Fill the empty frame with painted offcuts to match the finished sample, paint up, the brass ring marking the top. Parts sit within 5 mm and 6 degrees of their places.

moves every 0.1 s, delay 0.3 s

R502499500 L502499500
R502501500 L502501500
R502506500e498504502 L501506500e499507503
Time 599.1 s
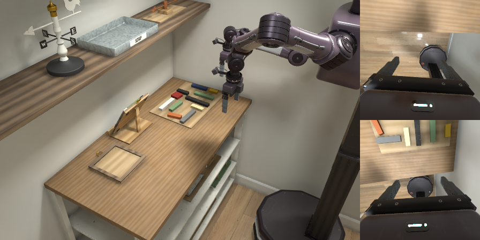C537 R565718652500600500556500583110e651680627 L558710556500600500556500583110e576597497

R502512500e498511502 L501512500e499514503
R502518500e497516502 L501517500e499519503
R501523500e498518502 L501522501e498522504
R501526500e499519502 L502526501e497524505
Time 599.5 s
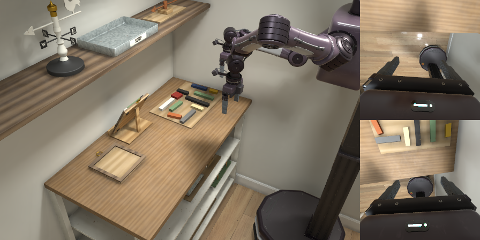C537 R566720652500600500556500583110e651681627 L558712556500600500556500583110e576599497

R502523501e498518502 L502523500e498522504
R503519500e497518501 L502519500e499520503
R503518500e497518501 L502518500e499521502
R502519500e498518502 L502519500e499521502
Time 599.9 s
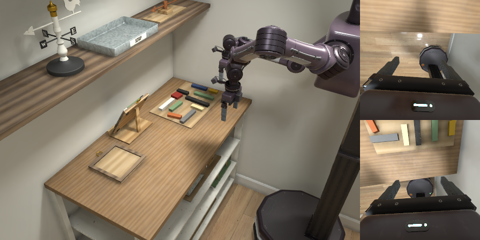C537 R565731652500600500555500583110e651690628 L558723556500600500556500583110e575608497

R501520500e498517502 L502520500e499521503
R502520500e497517501 L502519500e499521503
R502519500e497518501 L501518500e499521503
R502519500e498518501 L501519500e499521503
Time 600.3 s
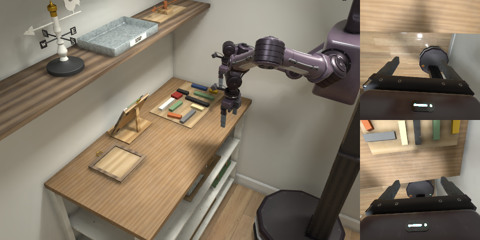C537 R566740652500600500556500583110e651699627 L558731556500600500556500583110e575617497

R502520500e498518502 L502520500e498521503
R502519500e498518502 L502519500e499521503
R502518500e497518502 L502518500e499520502
R501515501e497517501 L501515500e500519501
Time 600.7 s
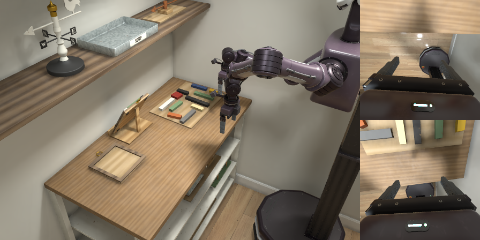C537 R566749652500600500556500583110e651708627 L558740556500600500556500583110e575626497

R501509500e497512501 L501509500e500514501
R502503500e497504501
L502500501
hold
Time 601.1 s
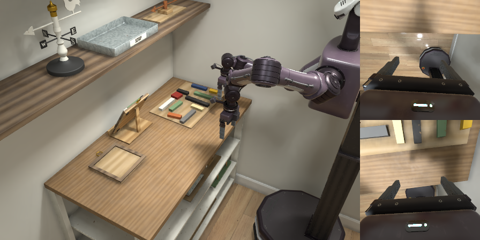C537 R566757653500600500556500583110e651717627 L558748556500600500556500583110e576635497

hold
hold
B502501503
B506502509
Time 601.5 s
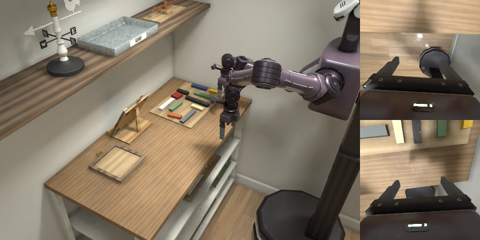C537 R566757652500600500555500583110e651719627 L558748556500600500556500583110e576636497

B511504518
B517507528
B522509537
B527511545
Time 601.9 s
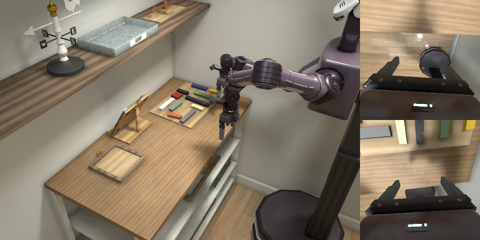C537 R563757651500600500554500584110e649719627 L557748554500600500554500584110e575636496

B532513552
B536515559
L501499499 B538517565
B541519571
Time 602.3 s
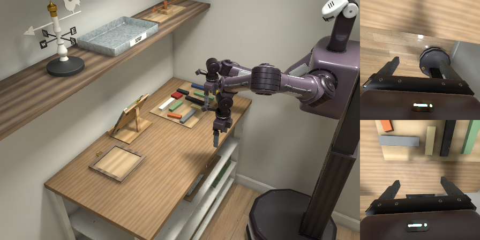C537 R541757637500600500543500590110e632719625 L547749541500600500543500590110e573636486

B544520575
R501499499 B546521578
B547521579
B548521580
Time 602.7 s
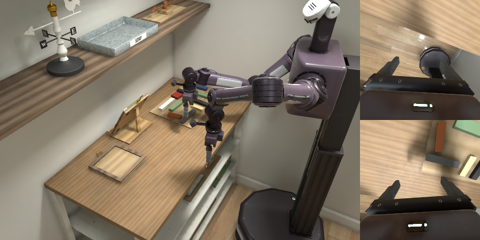C537 R509757608500600500524500597110e602719615 L534748515500600500524500597110e571636468

B547521580
B546521579
B545520576
B543519573
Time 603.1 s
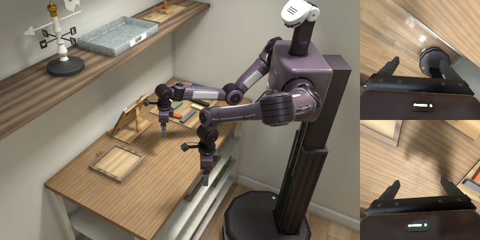C537 R482757572500600500503500600110e567719596 L527749486500600500503500600110e573636445

B541518568
B538517563
B534515557
B529512549
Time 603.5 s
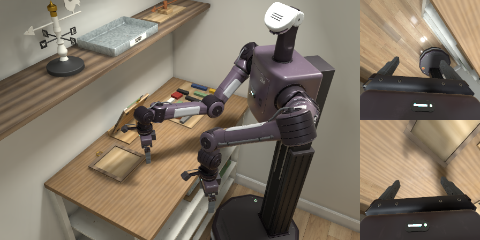C537 R461757521500600500477500597110e540719570 L526749450500600500477500597110e581636424

B525510541
B520508533
B514506525
B508503515
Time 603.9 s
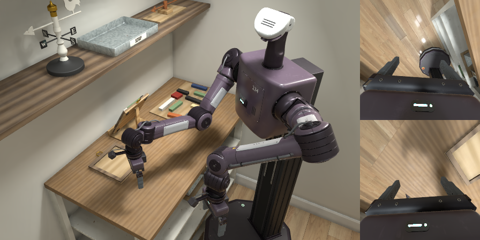C537 R455757486500600501461500592110e524719546 L531749427500600501461500592110e590636410

B504501506
hold
hold
hold
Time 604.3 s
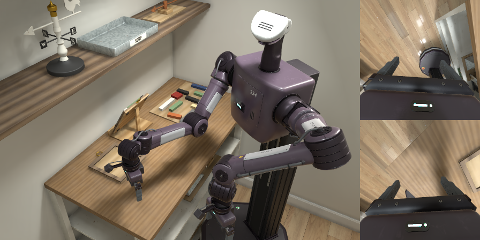C537 R454757473500600501455500589110e518719535 L534749418500600500455500589110e595636405

hold
hold
hold
hold
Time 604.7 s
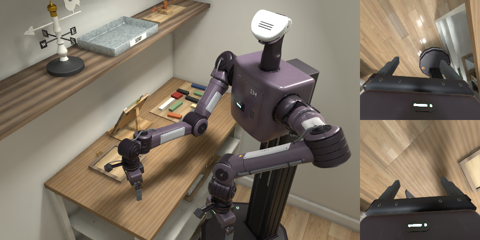C537 R454757473500600500455500590110e518719535 L534748419500600500455500590110e594636405

hold
hold
R500501506500503500500
R498504514500507500460
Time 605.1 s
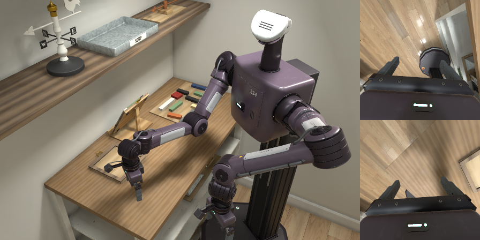C537 R454757473500600500455500589110e518719535 L534749419500600500455500589110e594636405

R497509532500516500460
R496515550500526500460
R499519562500533500500
R504520566500535500460
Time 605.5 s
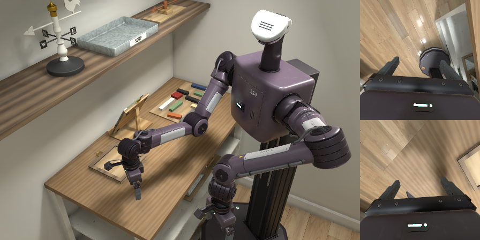C537 R453758477500600500463500593110e518720536 L534749419500600500455500589110e594636405

R508521567500536500460
R512521566500537500469
R515520566500536499500
R518517566500536499500
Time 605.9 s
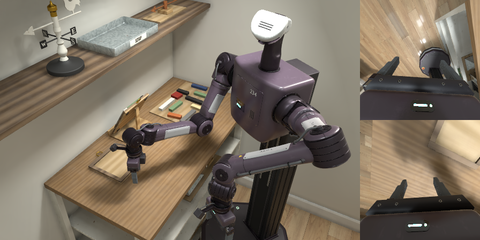C537 R454767504500600500512500599070e526732550 L534748419500600500455500590110e594636405

R520512565501537500500
R521506564501536500500
R523503563500536499500
R525501563500537499500
